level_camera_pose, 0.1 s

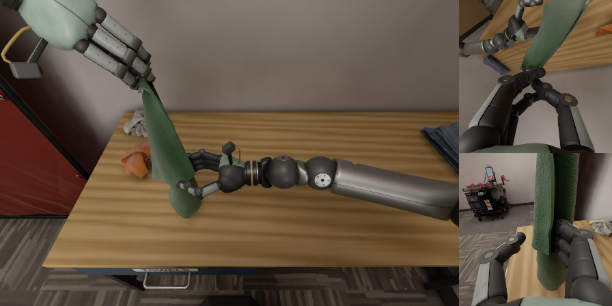R -106 414 289, -99 12 5, 5 1 100, 32, tips 0 -26 145, 23 24 147, 0 24 147, -23 24 146. L -153 172 333, 55 80 24, -71 30 64, 0, tips 0 2 142, 23 6 142, 0 -15 150, -23 8 141. Base. Head 0 49. Camera 1444, 0 75 66, 100 0 0
R473603322401512505505501600032t500500500i500500500m500500500r500500500 L462543333555580524429530564000t500500500i500500500m500500500r500500500 B500500500 E500500

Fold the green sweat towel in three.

R473603323401512505505501600023t500505500i500495500m500495500r500495500 Lt500485491i500501499m500523490 E500501
